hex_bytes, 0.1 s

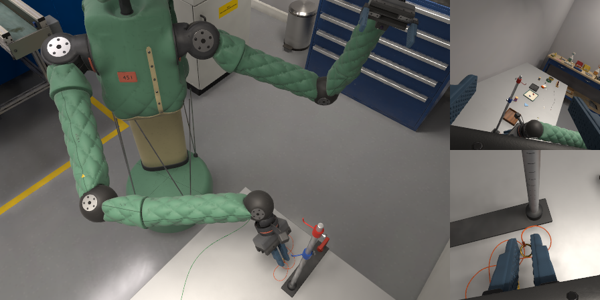R 172 1033 383, 39 80 -45, -71 -5 -70, 15. L 395 487 745, -33 7 -94, -93 -17 32, 110. Camera 1925, -1 79 62, 100 1 0

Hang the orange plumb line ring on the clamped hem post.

885803746834822732E1B800800801800800800000
